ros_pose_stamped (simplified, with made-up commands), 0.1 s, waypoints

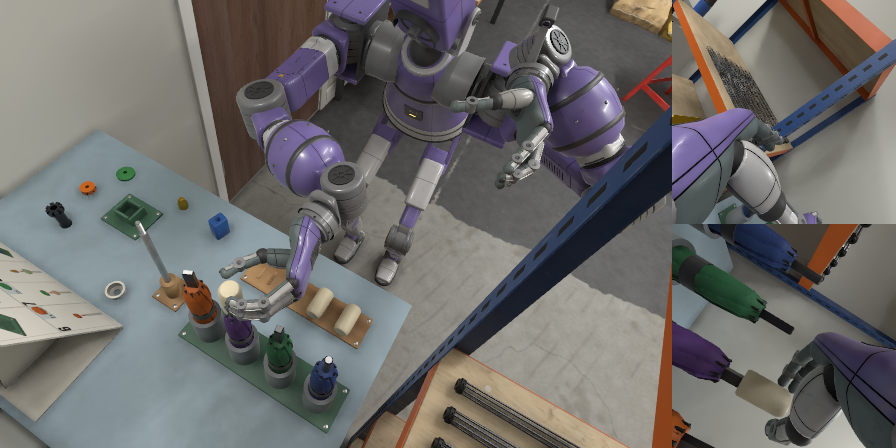R 762 -24 265, 73 -68 -9, 69 73 1, 41, tips 14 19 124, 21 75 126, 4 75 125, -12 75 122. L 462 179 422, 82 -56 -9, -55 -83 9, 96, tips 15 12 123, 21 -106 124, 4 -106 125, -13 -107 122. Camera 934 168 801, -53 -19 -83, -48 87 10
right_pose: {position: {x: 0.7617, y: -0.0244, z: 0.2646}, orientation: {x: 0.277, y: 0.684, z: -0.245, w: 0.629}}
right_gripper: {position: 0.0408}
right_thumb: {thumb_x: 0.0144, thumb_y: 0.0192, thumb_z: 0.1242}
right_index: {index_x: 0.0208, index_y: 0.0750, index_z: 0.1256}
right_middle: {middle_x: 0.0037, middle_y: 0.0749, middle_z: 0.1251}
right_ring: {ring_x: -0.0124, ring_y: 0.0754, ring_z: 0.1218}
left_pose: {position: {x: 0.4624, y: 0.1791, z: 0.4216}, orientation: {x: 0.714, y: -0.185, z: 0.636, w: 0.226}}
left_gripper: {position: 0.0960}
left_thumb: {thumb_x: 0.0150, thumb_y: 0.0120, thumb_z: 0.1231}
left_index: {index_x: 0.0211, index_y: -0.1056, index_z: 0.1242}
left_middle: {middle_x: 0.0040, middle_y: -0.1062, middle_z: 0.1253}
left_ring: {ring_x: -0.0126, ring_y: -0.1069, ring_z: 0.1215}

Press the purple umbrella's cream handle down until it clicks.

right_pose: {position: {x: 0.7597, y: -0.0312, z: 0.3046}, orientation: {x: 0.248, y: 0.781, z: -0.180, w: 0.543}}
right_gripper: {position: 0.0410}
right_thumb: {thumb_x: 0.0146, thumb_y: 0.0189, thumb_z: 0.1243}
right_index: {index_x: 0.0207, index_y: 0.0750, index_z: 0.1256}
right_middle: {middle_x: 0.0037, middle_y: 0.0750, middle_z: 0.1251}
right_ring: {ring_x: -0.0124, ring_y: 0.0751, ring_z: 0.1217}
left_pose: {position: {x: 0.4619, y: 0.1784, z: 0.4214}, orientation: {x: 0.714, y: -0.185, z: 0.636, w: 0.226}}
